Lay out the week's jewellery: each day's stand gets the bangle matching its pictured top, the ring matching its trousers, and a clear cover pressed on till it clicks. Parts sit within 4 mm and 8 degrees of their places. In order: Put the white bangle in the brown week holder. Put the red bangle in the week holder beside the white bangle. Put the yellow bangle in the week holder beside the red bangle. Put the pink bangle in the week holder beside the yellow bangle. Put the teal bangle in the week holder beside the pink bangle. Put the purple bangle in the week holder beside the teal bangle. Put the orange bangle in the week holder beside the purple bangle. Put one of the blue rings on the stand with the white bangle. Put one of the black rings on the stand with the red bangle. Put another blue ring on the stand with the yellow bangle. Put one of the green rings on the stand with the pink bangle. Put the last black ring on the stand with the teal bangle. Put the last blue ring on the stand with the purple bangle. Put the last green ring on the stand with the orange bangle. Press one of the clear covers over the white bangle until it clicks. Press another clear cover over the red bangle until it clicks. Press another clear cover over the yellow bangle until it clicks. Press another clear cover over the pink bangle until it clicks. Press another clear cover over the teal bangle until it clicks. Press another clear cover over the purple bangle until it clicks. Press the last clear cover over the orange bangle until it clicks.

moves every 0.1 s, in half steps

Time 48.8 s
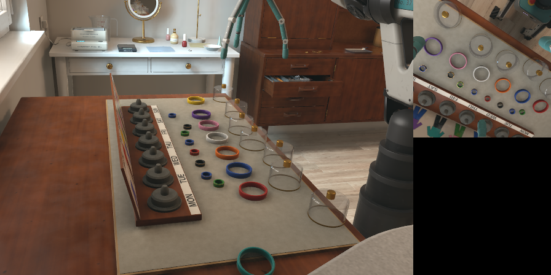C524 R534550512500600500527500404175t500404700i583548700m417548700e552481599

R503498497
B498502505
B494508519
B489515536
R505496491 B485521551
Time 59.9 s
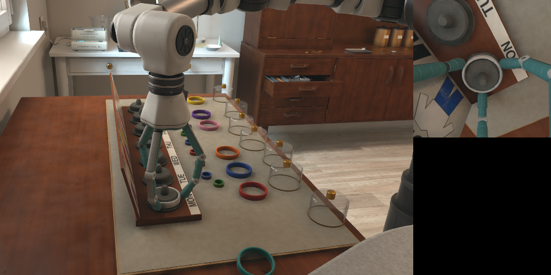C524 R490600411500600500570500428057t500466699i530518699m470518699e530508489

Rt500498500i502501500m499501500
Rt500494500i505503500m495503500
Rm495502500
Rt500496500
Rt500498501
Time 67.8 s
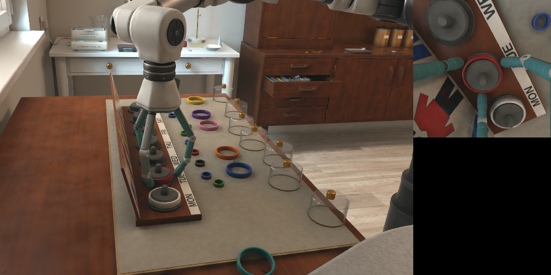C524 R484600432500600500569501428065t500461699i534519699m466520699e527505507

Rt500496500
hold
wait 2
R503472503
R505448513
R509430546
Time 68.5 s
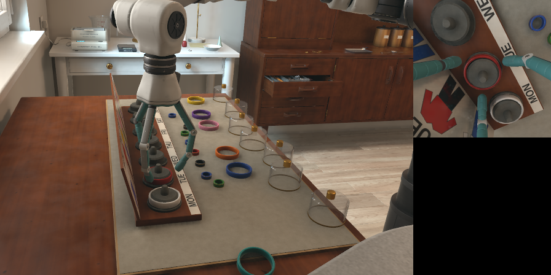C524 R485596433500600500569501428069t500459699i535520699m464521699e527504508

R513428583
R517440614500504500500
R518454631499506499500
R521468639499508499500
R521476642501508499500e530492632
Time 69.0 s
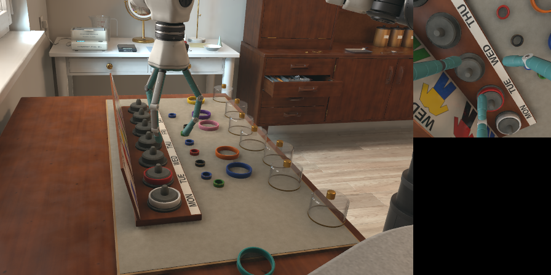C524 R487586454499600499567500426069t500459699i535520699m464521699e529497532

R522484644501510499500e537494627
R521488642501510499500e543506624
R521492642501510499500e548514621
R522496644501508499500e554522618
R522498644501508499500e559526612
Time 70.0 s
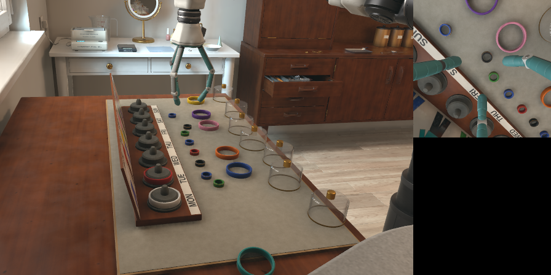C524 R495585517499600500556500417069t500459699i535520699m464521699e554505581

R521508642501508499500
R522508644500508500500
R522512644500510500500e584550559
R521514642500510500500e583554552
R521516642503508500500
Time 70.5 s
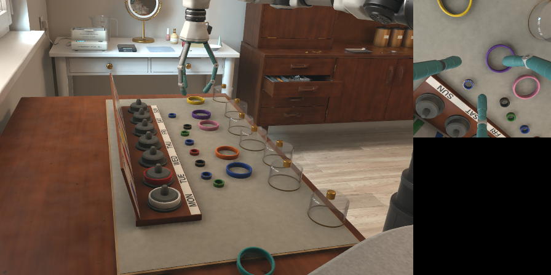C524 R498588547499600499551499414069t500459699i535520699m464521699e572516596

R519518638503508500500
R519520630
R517520614
R513520589
R511518562e523518508
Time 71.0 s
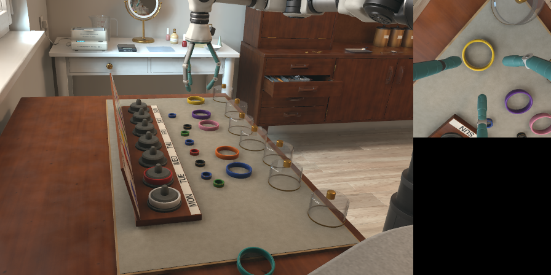C524 R501593571500600500548500412069t500459699i535520699m464521699e585523602

R507512534e513512504
hold
R504500504
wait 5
R503496497
hold
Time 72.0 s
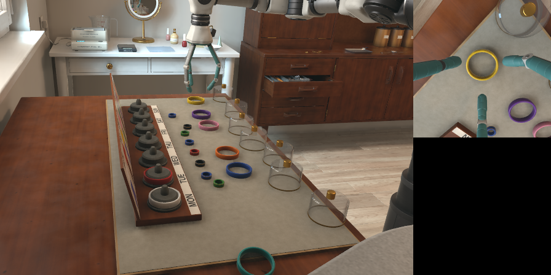C524 R502594574500600500548500412069t500459699i535520699m464521699e587524603

hold
hold
R501518499
R503538497
R503552497
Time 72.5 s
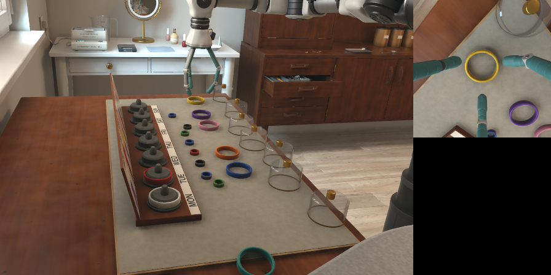C524 R501598574500600500548500412069t500459699i535520699m464521699e587524603

R501548499t500502500i499499500m502499500
R501538499t500504500i494497499m506496499
R501524499t500501500i499500500m501499500
R504514498t500500501
Ri502501501
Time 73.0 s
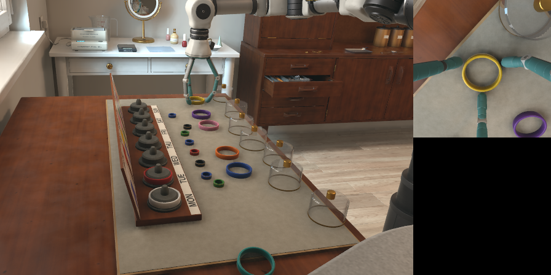C524 R501605574500600500548500412065t500461699i534520699m466519699e586524603

hold
Rt500503500i498499500m502499500
Rt500505500i496497500m504498500
Rt500506500
Rt500505500i496498500m504498500
Rt500501500i496498500m504498500
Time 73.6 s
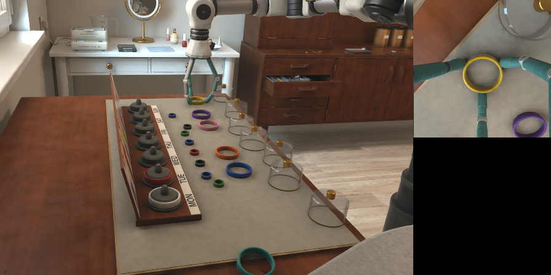C524 R501605574500600500548500412057t500466700i531518700m470518699e586524603

Rt500506499i492496499m507496499
Rt500513496i484491496m514491496
Rt500518495i478487494m521487494
R501494499
R503480494m521487494e493508496
R499464483e488504495
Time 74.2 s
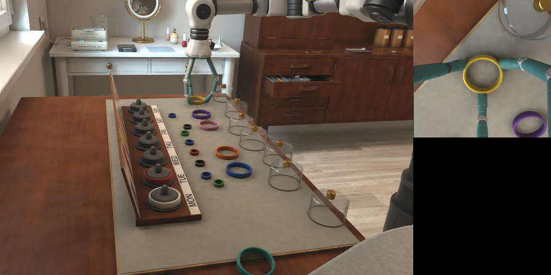C524 R501604574500600500548500412053t500469699i529517699m471518699e586524603

R495456452
R489456418500498500500
R482460390500496500500
R480464375500492500500
R480468369500490500500
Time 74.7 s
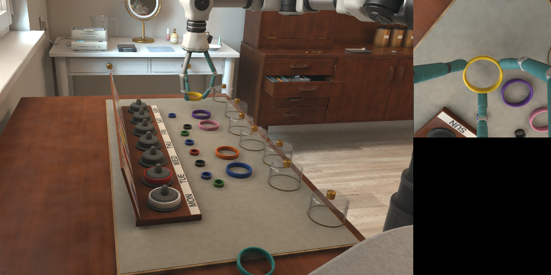C524 R498597558500600501550501413053t500469699i529517699m471518699e578520599

R480470366499490499500
R480472366499490499500
R481474365499490499500
R481476365499490501500
R481476365499490501500e420454428
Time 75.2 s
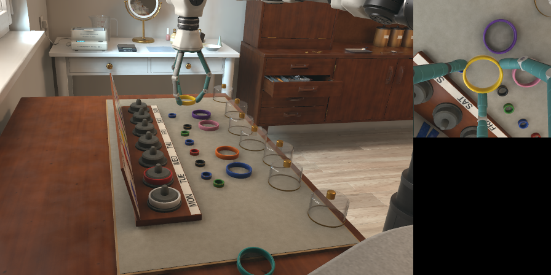C524 R493591530500600501556500417053t500469699i529517699m471518699e561510588

R478478365499490501500e421454421
R478478365499490501500e422450414
R478480365499490501500
R480482366500490500500
R481484365500490500500
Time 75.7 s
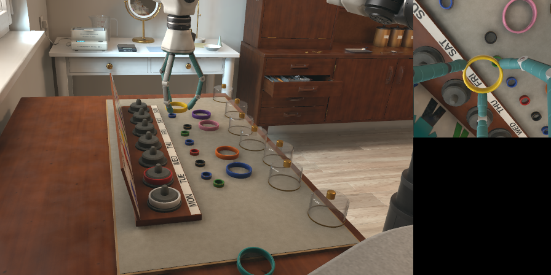C524 R488588502500600501562501422053t500469699i529517699m471518699e545500570

R479484363500490500500
R479486363499490501500
R479488363499490501500
R481492365497490500500
R478496368499492501500
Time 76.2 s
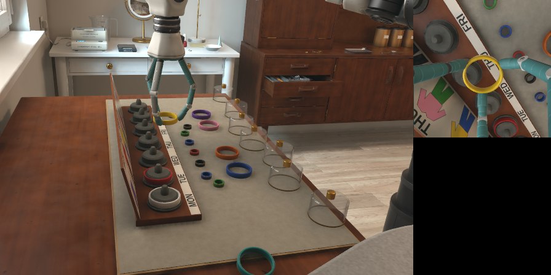C524 R484586477500600501567501426053t500469699i529517699m471518699e533496546

R481502379499494501500e470498388
R485506396e476504399
R490512423
R494516448
R497514470t500515497i480486494
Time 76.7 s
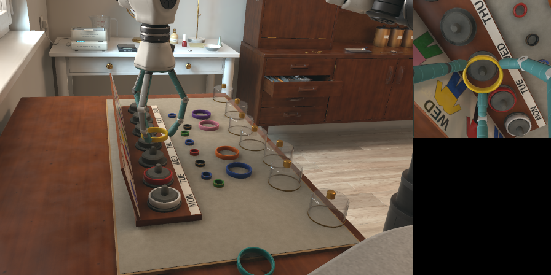C524 R480587455500600501570500428053t500469699i529517699m471518699e529497527

hold
hold
R503498500
hold
hold
Ri479488494
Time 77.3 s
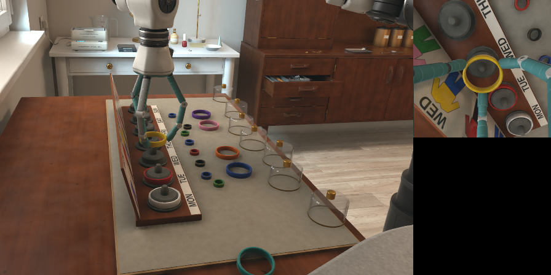C524 R479589452500600500570500428053t500468699i529517699m471518699e528497525

hold
R504498501
hold
hold
R503496500
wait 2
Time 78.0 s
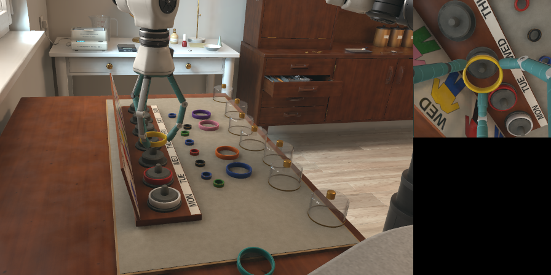C524 R479589453500600500570500428053t500468699i529517699m471518699e528497526

R503512500
R500528500
R500542500
R500544500
R503536500
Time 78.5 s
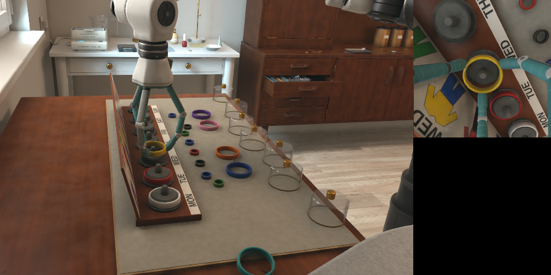C524 R479596453500600500570500428053t500468699i529517699m471518699e528500525

R503528500
R503520500
R503514500t500511498i484490496m516490496
Rt500504500i495497499m505496499
Rt500499500i501500500m499500500
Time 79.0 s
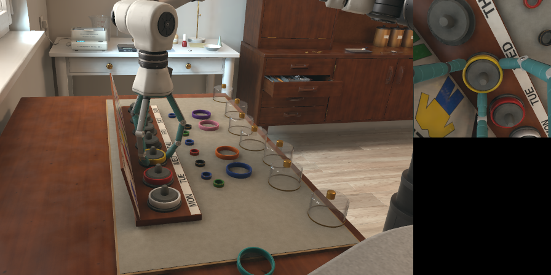C524 R479600453500600500570500428054t500468699i529517699m471517699e527503524

Rt500499500i501501500m499501500
Rt500499500i501501500m499501500
Rt500498500i502501500m498501500
Rt500494500i505503500m495503500
Rt500493500m495503500
Rm497502500
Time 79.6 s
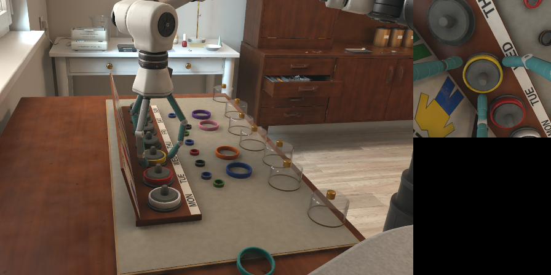C524 R479600453500600500570500428068t500461699i535520699m465521699e527503524

Rm499500500
Ri501500500
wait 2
R504476501
R507454510
R520434532500498500500
R533428561500496500500
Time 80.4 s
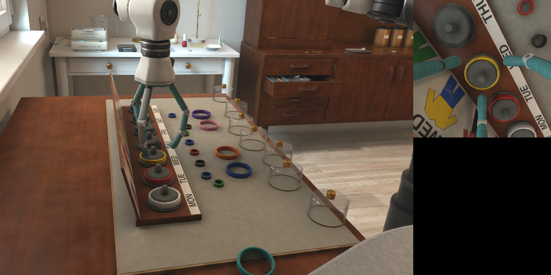C524 R480593455500600500570500429070t500459699i536521699m464521699e528500527

R549438589500492500500
R556452607500492500500e533476615
R561468614501490499500e541492623
R562478618501490499500e547502623
R564488619501490499500e551512624
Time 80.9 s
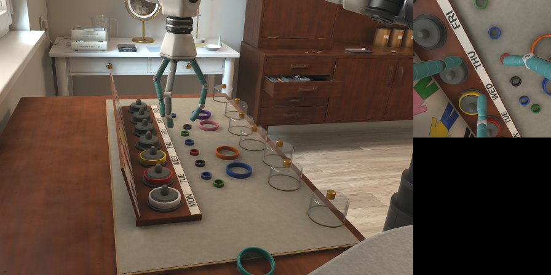C524 R491585478499600500574500433070t500459699i536521699m464521699e535496551

R564492619501490499500
R564500619501490499500
R565506618501490499500
R564512617501490499500
R561518614501490499500
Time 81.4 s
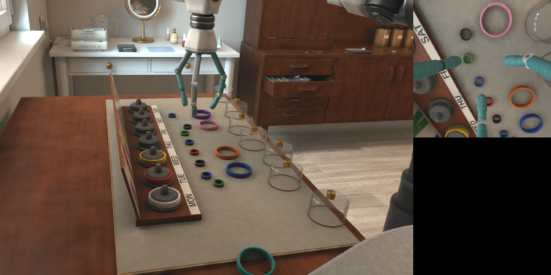C524 R504586503499600500579500439070t500459699i536521699m464521699e549502576

R555524603501492499500
R546530586
R535532560
R523532537
R513522518
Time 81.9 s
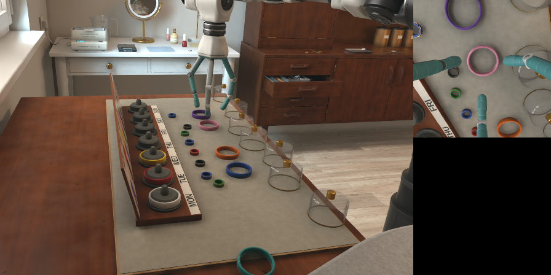C524 R511592517500600500581500441070t500459699i536521699m464521699e562511590

hold
hold
R503498500
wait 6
R501518499
R501538499
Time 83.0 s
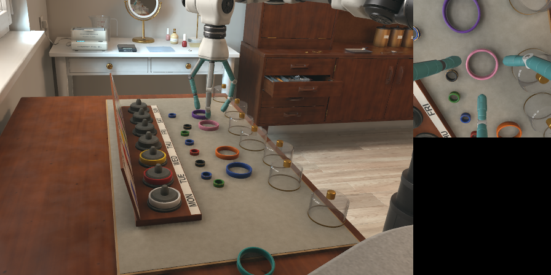C524 R512595518500600500581500441070t500459699i536521699m464521699e563512590

R501552499
R501550499t500502500i498499500m502499500
R501538499t500504499i494497499m505497499
R503526500t500502500i498499500m501499500
R501514501
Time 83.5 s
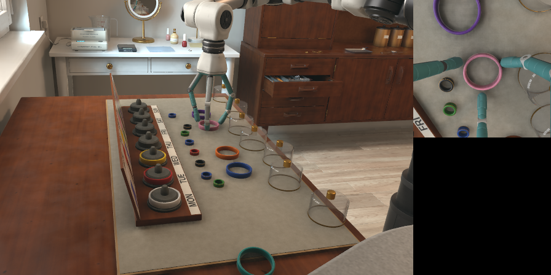C524 R512604518500600500581500441063t500462699i532519699m467519699e562512589

Rt500499501m499501501
hold
Rt500503500i498499500m502499500
Rt500505500i496498500m504497500
Rt500505500
Rt500505500i496497500m504498500
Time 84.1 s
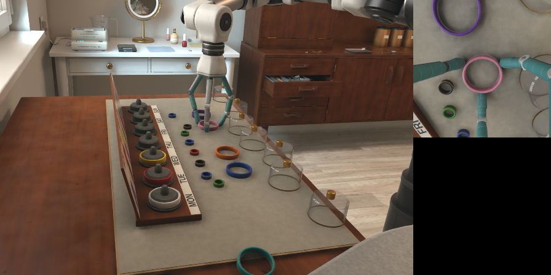C524 R512605518500600500581500441058t500466700i530518699m468518700e562512589

Ri496498500m505498500
Rt500504499i495497499m506497499
Rt500510498i487492497m514492497
Rt500517496i479488494m521487494
R503494497t500517496i478488494m521487494
R501476496i479488494m521487494
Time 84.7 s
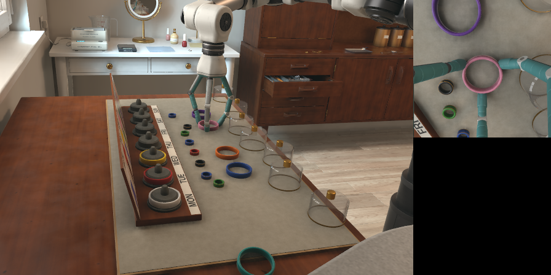C524 R512605518500600500581500441053t500468699i528517699m470517699e562512589

R494456489
R475438466500502500500
R452432439500506500500
R433436413500510500500
R421446400500514500500
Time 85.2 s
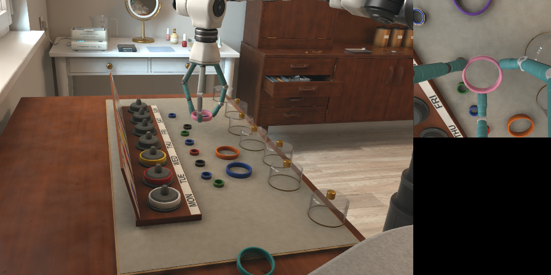C524 R506596512500600500580500439053t500468699i528517699m470517699e555508582

R415456391500514500500e415454394
R412464389500514503500e419460384
R410470389500514503500e428466381
R411478390500514503500e435476376
R418486397499512501500e443484379
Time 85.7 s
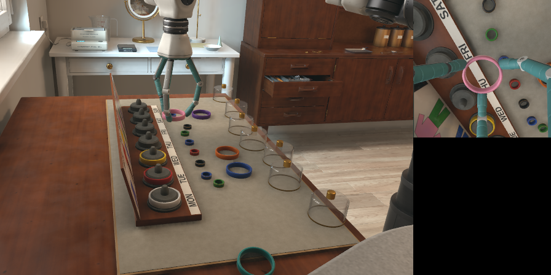C524 R486588488500600501572500431053t500468699i528517699m470517699e538499558

R429494406499508501500e455494390
R446502428499506501500e469506416
R463510452
R481510474
hold
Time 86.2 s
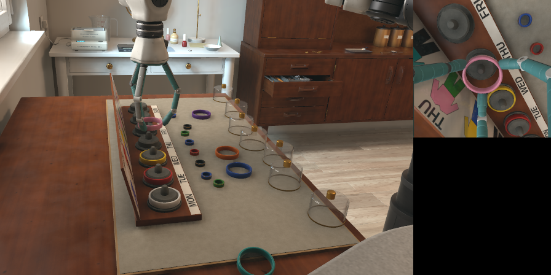C524 R474589474501600500569500428053t500468699i528517699m470517699e531499541

hold
hold
hold
R503512500
R501528501
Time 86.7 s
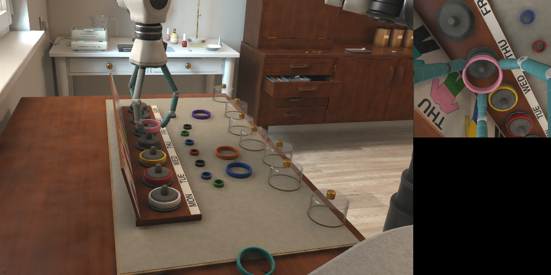C524 R474590473500600500569500428053t500468699i528517699m470517699e531499540

R501540501
R500542500
R503538500
R503530500
R503522500
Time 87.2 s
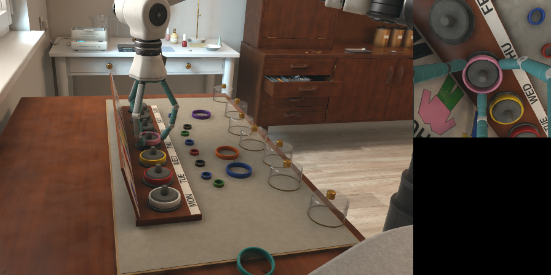C524 R474598473500600500569500428053t500468699i528517699m470517699e530503540

R503512500t500512498i485491496m516490496
Rt500504499i495497499m506497499
R503500500t500499500i501500500m499500500
Rt500499500i501501500m499501500
Rt500498500i501501500m498501500
Rt500498500i502501500m498501500
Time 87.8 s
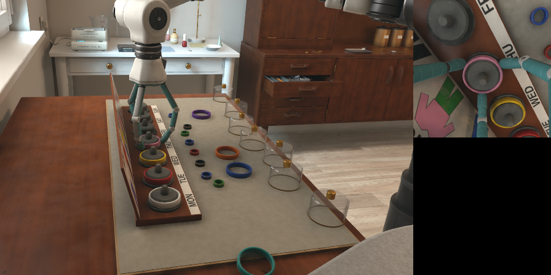C524 R474600473500600500569500428058t500466699i530518699m468519700e530504539

Rt500494500i505502500m496502500
Rt500493500i505503500m496502500
Ri504502500
hold
hold
hold
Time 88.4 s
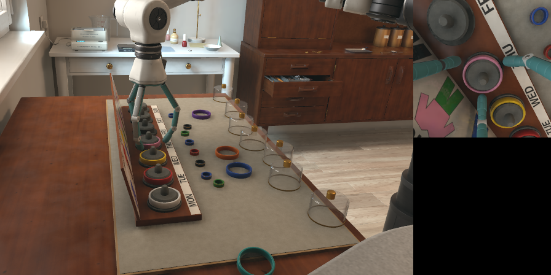C524 R474600473500600500569500428070t500458699i536521699m464521700e530504539

R506474497
R510450490
R524430462501500501500
R540426433
R556438402504498501500e492466444
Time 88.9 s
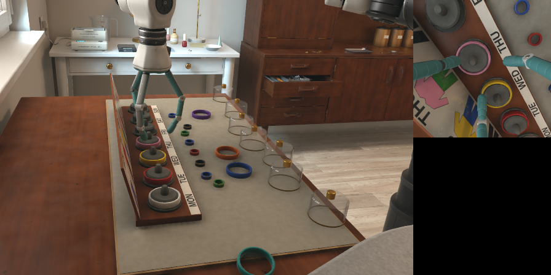C524 R478590467500600501569501428070t500458699i536521699m464521700e530500538

R564452387506500503500e489468424
R570468377507500501500e490476411
R572478376507500501500e491480401
R573488374507500501500e493490396
R573494374507500501500e497494391
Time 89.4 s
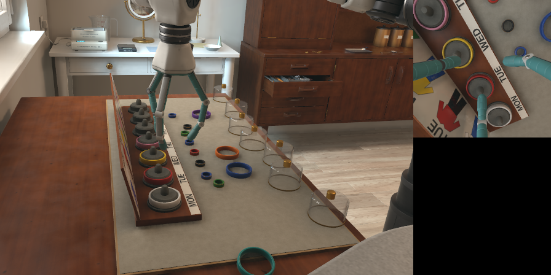C524 R491585442498600506569505428070t500458699i536521699m464521700e528494520

R575498373506500503500
R573500374506500503500
R573502374506500503500
R573506374506500503500
R573508374506500503500
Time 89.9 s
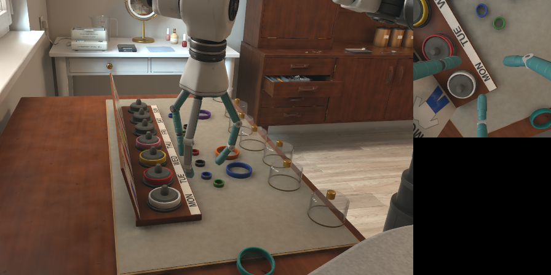C524 R506585416497599510569510429070t500458699i536521699m464521700e530494495

R573512374507500501500
R573514374507500501500
R573516374506500503500
R573520374506500503500
R570522377506500503500
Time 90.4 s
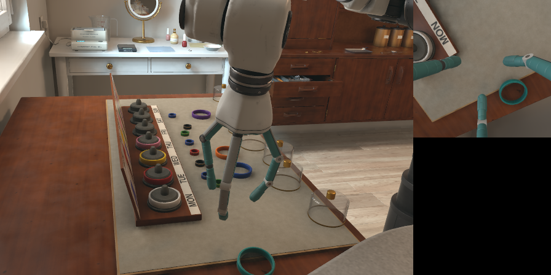C524 R519589393496599515569514429070t500458699i536521699m464521700e540499468

R565524389
R557524403
R545524428
R532522451
R517514472
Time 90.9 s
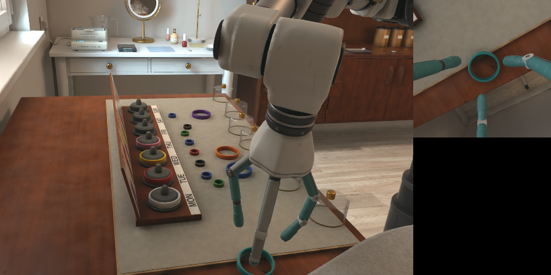C524 R530594373496598517569515429070t500458699i536521699m464521700e553508448

R509506487
hold
hold
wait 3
R503498503
hold
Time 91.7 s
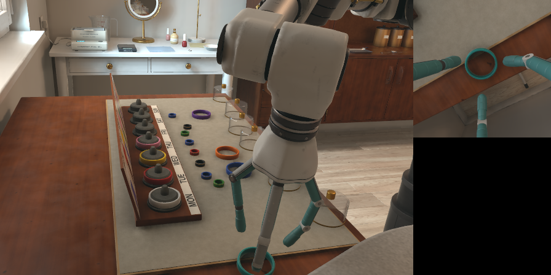C524 R530595372495598517569515429070t500458699i536521699m464521700e555509446

hold
hold
hold
R500518506
R499538510
R498550511501500501500
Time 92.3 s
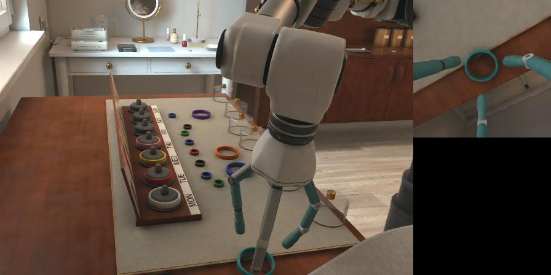C524 R530598373495598517569515429070t500458699i536521699m464521700e554510447

R498548511t500502500i498499500m502499500
R500536508t500504499i495497499m506497499
R500526506t500502500i499499500m502499500
hold
hold
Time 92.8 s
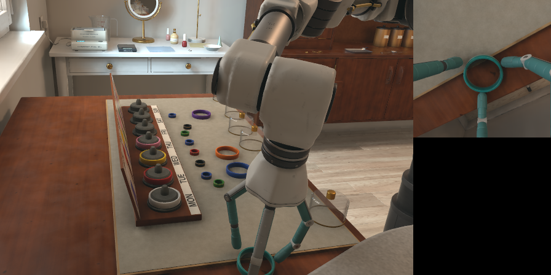C524 R529606375495598517569516429065t500461699i534519699m467519699e554514447

R504500501
Rt500502500i498499500m502498500
Rt500505500i496498500m504497500
hold
Rt500504500i496497500m504498500
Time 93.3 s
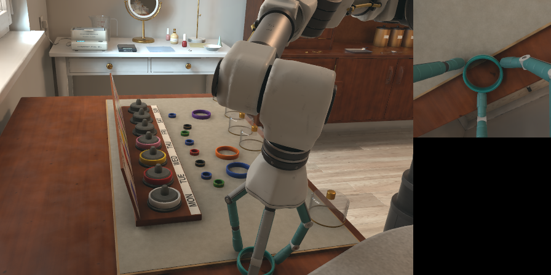C524 R529606375495598517569516429059t500464699i532518699m469518700e554514447

Rt500504500i496497500m504498500
Rt500505499i493496498m508496498
Rt500511497i485492496m515492496
Rt500516496i478488494m522488494
R501494501
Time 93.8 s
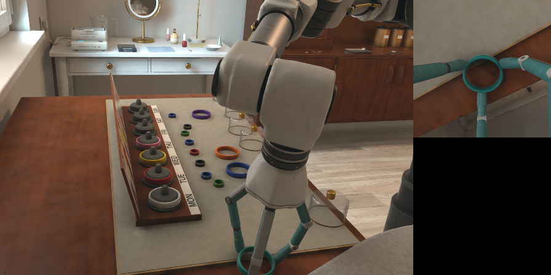C524 R529606375495598517569516429053t500468698i530517699m471516699e554514447

R500482503
R498466511m521488494
R483458539
R466456572e445450571
R451462599497500500500
